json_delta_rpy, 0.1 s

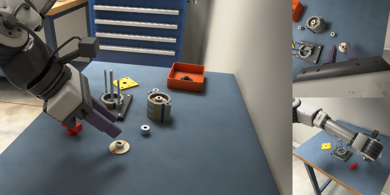R 664 -418 58, 67 1 -74, 3 -100 1, 31. Camera 627 -784 322, 23 84 -49, 97 -25 3

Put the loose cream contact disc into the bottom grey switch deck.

{}
